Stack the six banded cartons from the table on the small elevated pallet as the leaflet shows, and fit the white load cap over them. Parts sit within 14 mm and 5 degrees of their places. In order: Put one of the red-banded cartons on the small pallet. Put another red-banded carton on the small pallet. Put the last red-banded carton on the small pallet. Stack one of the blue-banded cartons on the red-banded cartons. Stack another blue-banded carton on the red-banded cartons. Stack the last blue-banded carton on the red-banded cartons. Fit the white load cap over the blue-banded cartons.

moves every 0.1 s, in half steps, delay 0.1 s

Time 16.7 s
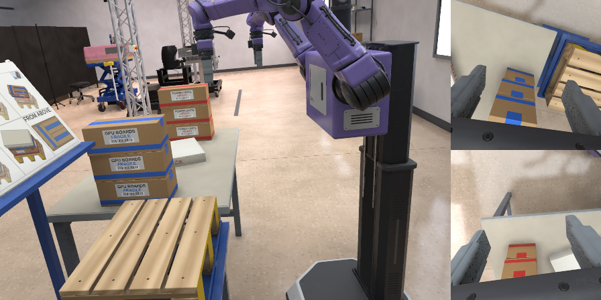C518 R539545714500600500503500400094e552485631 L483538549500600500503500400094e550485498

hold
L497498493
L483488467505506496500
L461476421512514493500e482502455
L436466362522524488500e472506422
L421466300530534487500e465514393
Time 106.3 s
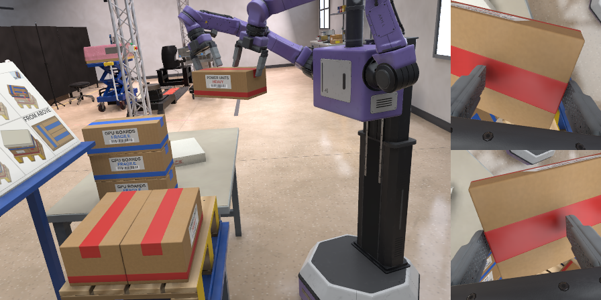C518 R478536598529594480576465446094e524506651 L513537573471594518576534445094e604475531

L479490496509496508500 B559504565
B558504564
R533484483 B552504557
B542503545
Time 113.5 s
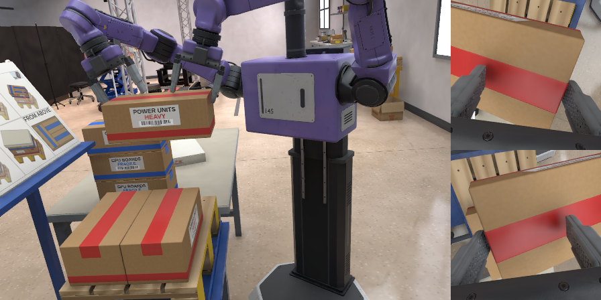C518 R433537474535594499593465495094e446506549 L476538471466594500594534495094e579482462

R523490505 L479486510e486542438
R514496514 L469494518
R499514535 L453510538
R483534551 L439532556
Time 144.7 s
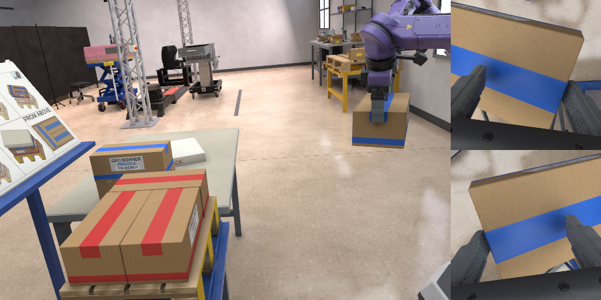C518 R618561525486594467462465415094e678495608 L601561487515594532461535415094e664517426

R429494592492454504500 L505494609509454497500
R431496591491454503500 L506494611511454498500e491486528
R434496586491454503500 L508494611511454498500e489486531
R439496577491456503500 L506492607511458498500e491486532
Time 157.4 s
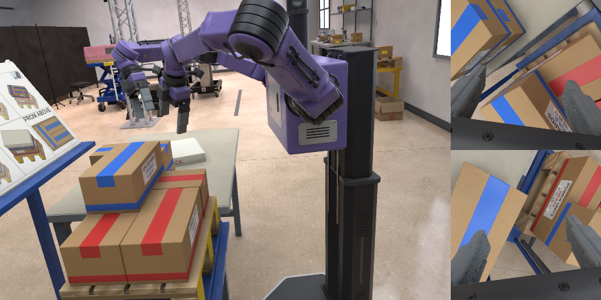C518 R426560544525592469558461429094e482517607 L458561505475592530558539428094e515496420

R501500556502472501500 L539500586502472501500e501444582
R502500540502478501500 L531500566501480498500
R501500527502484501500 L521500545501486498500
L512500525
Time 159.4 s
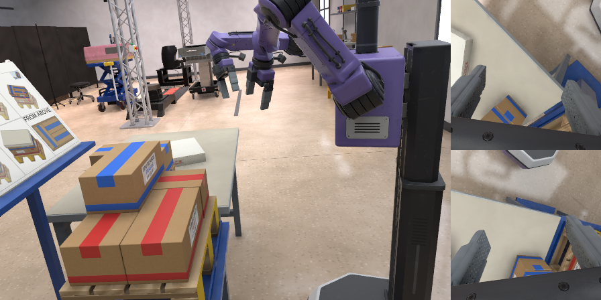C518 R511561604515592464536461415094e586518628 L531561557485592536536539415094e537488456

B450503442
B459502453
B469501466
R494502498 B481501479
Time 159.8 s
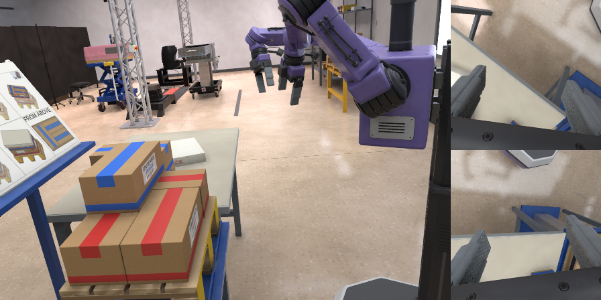C518 R542560610509592462523461411094e619518624 L554561561490592538523539411094e546488461

R492502497 L494502498 B493501490
L491502499 B504501493
R490504501 B515500486
R493504503498498499500 B525500474
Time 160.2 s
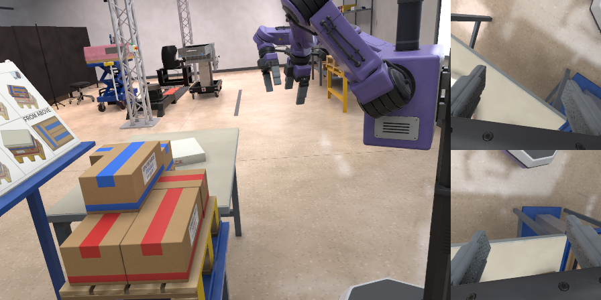C518 R544560612508592462521461410094e622518625 L555560563491592538521539410094e544488463

R498504506 L498502506500500500500 B534499463
B542499455
R501502506500500500500 B550498448
B556497442
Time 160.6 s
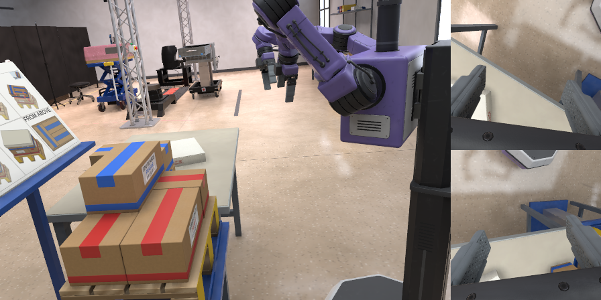C518 R543560632504592461511461409094e622518635 L549561582496592539510539409094e527488484

L499502502 B562496435
B567496433
R502500504 B570495431
B571495428
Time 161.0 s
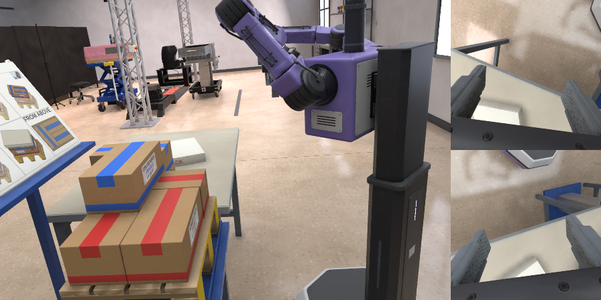C518 R547561665497592461493461408094e626518653 L543561615503592539493539408094e503487522

R503500502 B572495428
B571495431
B568495433
B564496437
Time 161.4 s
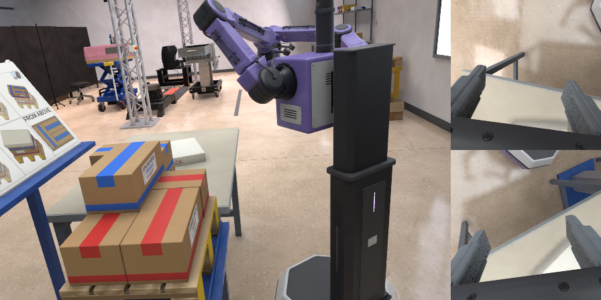C518 R559561699489592463474461412094e633518670 L545561650511592537474539412094e486488568

B560496443
B554497449
R499498497 B546497456
B537498464
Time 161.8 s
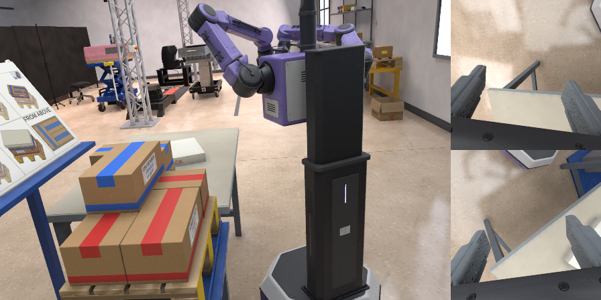C518 R573561723483592465461461417094e641518683 L551561678517592535460539417094e480488605

B529498473
B520499483
R496496495 L498498496 B510499492
L496498495
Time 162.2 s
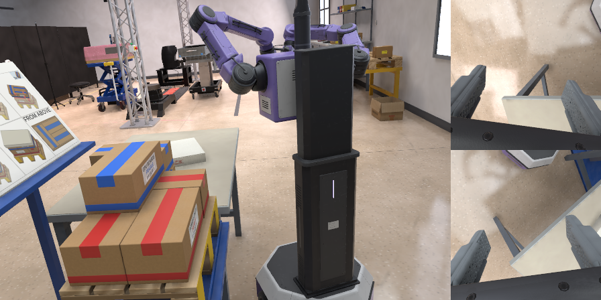C518 R578561732481592466456461419094e644518688 L554561688519592534455539419094e479488619

hold
hold
hold
hold
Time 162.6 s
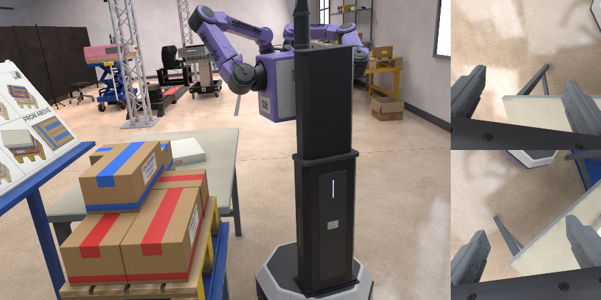C518 R578560731481592466456461419094e644518688 L553561687519592534456539419094e479488619

hold
hold
hold
B500500501
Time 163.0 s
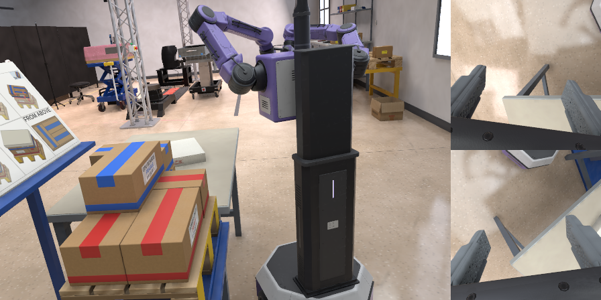C518 R578560731481592466456461419094e644518688 L554561687519592534455539420094e479488619

B501500504
B503500509
B504500515
B506500522
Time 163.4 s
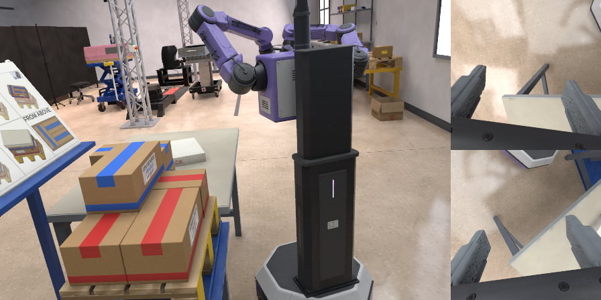C518 R575561732482592466458461418094e642518690 L552561687518592535457539419094e478488618

B507500528
R497500501 B509500534
R497500501 L497500501 B510500539
B512501544
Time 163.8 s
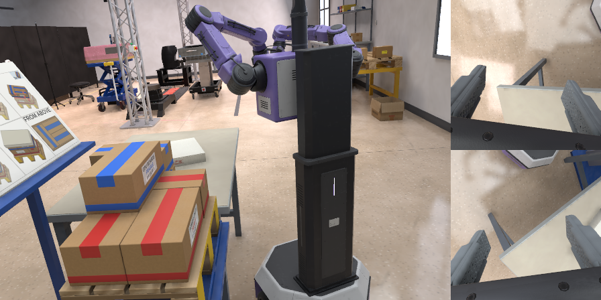C518 R561560735485592464465461415094e631518699 L542561688515592536465539415094e474488612

B513501549
B515501554
R498500499 L498500499 B516501558
R498500499 B517501564
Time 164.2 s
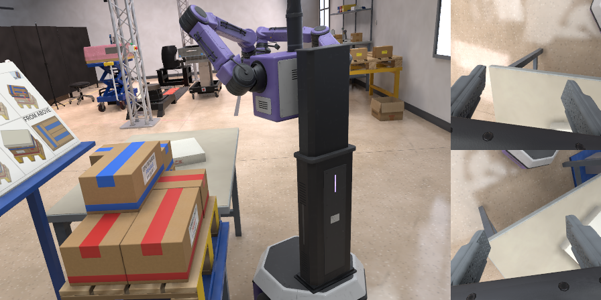C518 R537561737491592462478461410094e612518711 L525561687510592538478539411094e470488603

B518501568
B520501572
B521502576
R498500499 L498500499 B521502580
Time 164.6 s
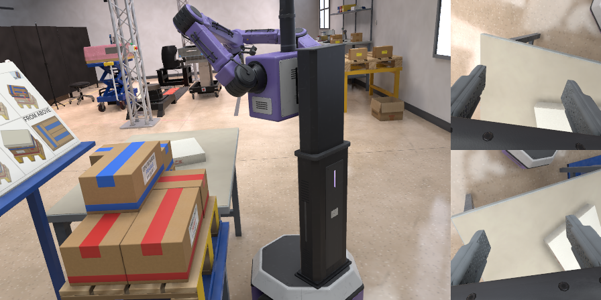C518 R506561733498592461497461408094e584518723 L503561683502592539496539408094e466488589

R497500498 B522502582
B523502583
B524502586
B524502588
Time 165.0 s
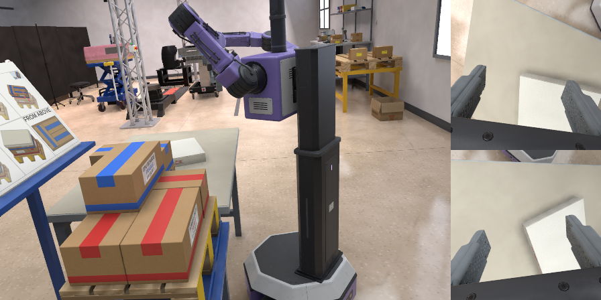C518 R470561721508592462518461410094e548518730 L479561671493592538518539410094e466488571

B524503590
B524503591
B525503590
B525503589
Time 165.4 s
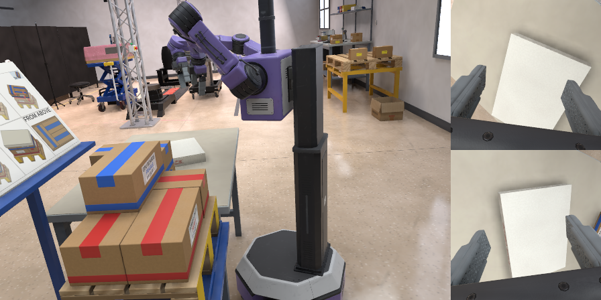C518 R435561698517592465541461418094e508518727 L457561653483592535540539417094e470488553

B525503589
B524503588
B524503586
B524503585
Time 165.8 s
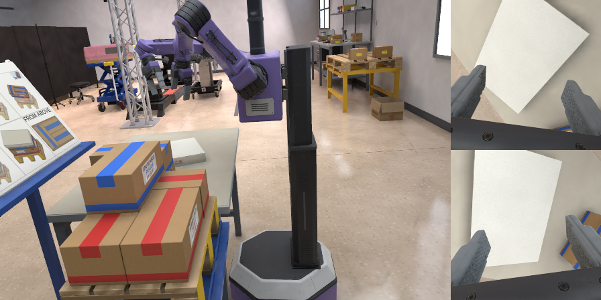C518 R407561667526592471561461431094e470518714 L440561629474592530561539431094e479488536

B524503583
B523502581
B522502578
B521502577
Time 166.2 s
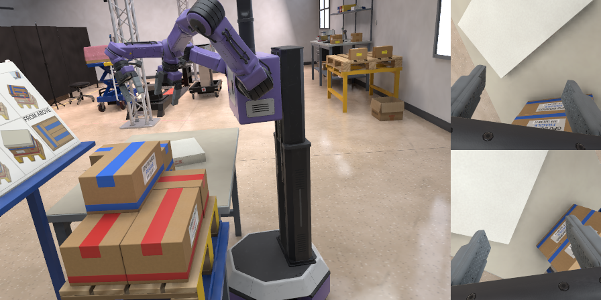C518 R389561633532592478576461448094e439518694 L430561604468592523575539447094e490488523

B521502575
B520502571
B518502568
B517502564
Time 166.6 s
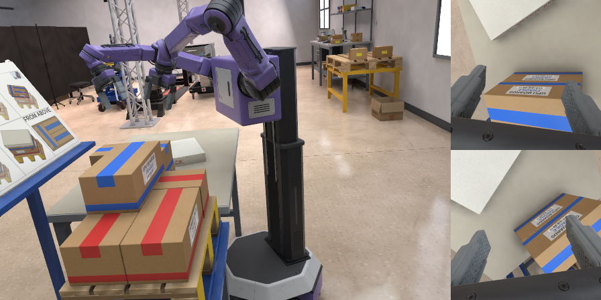C518 R380561600536592485585461465094e417518671 L427561581464592515585539465094e503488514

B516502559
R501498503 B515502554
B514502550
B513502546
